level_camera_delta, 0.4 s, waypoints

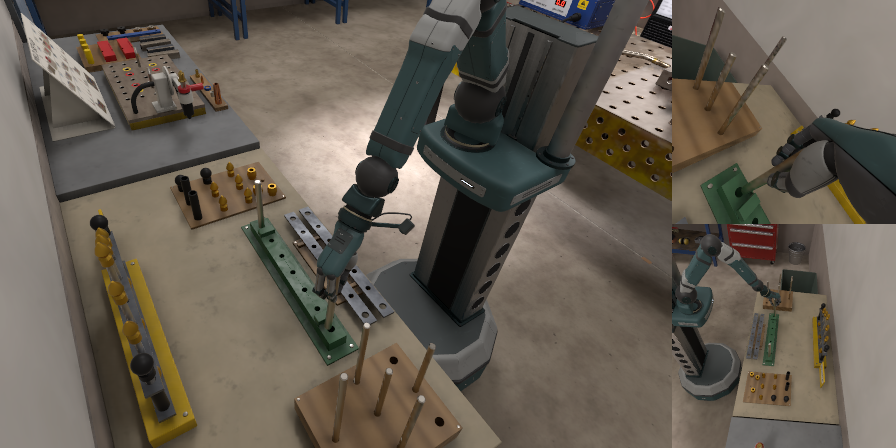R 32 669 516, -3 100 -3, -64 -4 -77, 8, tips 16 34 125, 24 58 125, 6 57 125. Base. Camera 837, 4 69 72, 100 -5 0

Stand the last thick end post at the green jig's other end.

R506505501500499500492t499509497i499496499m500494497 B500500500
